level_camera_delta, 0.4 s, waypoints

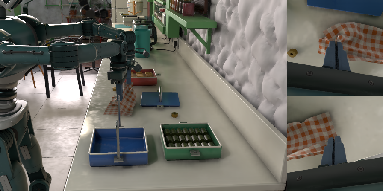R -100 449 1223, 0 100 0, -13 0 -99, 2. L -71 445 1431, 1 100 0, -13 0 -99, 3. Base. Camera 534, 0 34 94, 100 0 0

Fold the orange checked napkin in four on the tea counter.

R460526505500500500498 L454529506500500500498 B500500500
